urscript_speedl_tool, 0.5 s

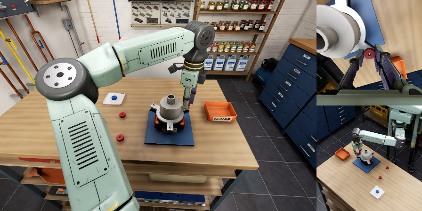R 116 360 447, 0 100 0, 45 0 90, 26. Base. Camera 473, 0 65 76, 100 0 0

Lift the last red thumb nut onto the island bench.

speedl(in_tool([-0.015, -0.005, -0.042, 0.00, 0.00, 0.08]), a=5)
rq_move(220)
set_base([0.000, 0.000, 0.000])
